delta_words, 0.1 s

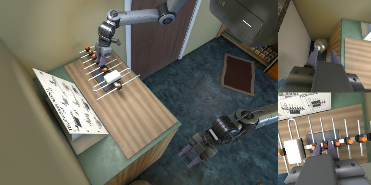R -202 808 730, -28 94 -21, -60 0 80, 24. L 224 760 162, -53 77 -36, -57 0 82, 44. Base. Camera 967, 3 84 54, 100 -4 0

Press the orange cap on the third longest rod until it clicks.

R right 1 tipaway 4 tipright 5 L right 0 B500500500
